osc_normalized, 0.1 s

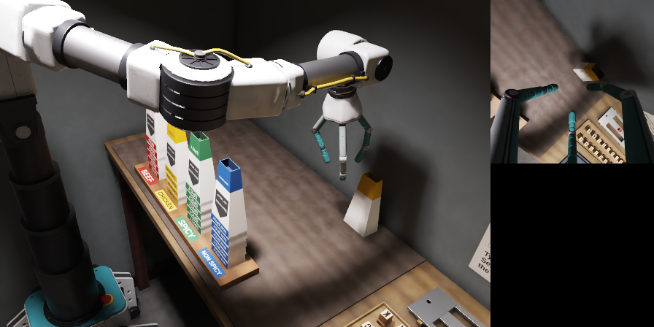R 625 -488 1040, 21 -2 -98, 30 -95 9, 68, tips 0 -40 200, 35 20 200, -35 20 200. Base. Camera -37 -1039 1616, 46 67 -58, 84 -55 3

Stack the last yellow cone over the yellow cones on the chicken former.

[0.120, -0.028, -0.042, -0.003, -0.011, 0.059, 0.22, 0.000, 0.000, 0.000, 0.000, 0.000, 0.000, 0.000, 0.000, 0.000, 0.000, 0.000, 0.000]
